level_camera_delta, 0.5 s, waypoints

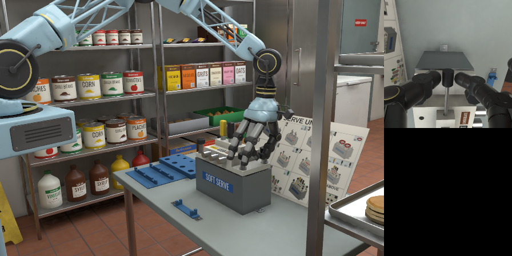R 206 329 1010, -7 100 -2, -83 -6 -56, 20, tips 0 -23 175, 30 96 175, 0 20 177, -30 98 175. Base. Camera 527, -1 23 97, 100 3 0

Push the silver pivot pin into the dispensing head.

R514500479500497499507t500496500i500526484m500503501r500526483 B500500500
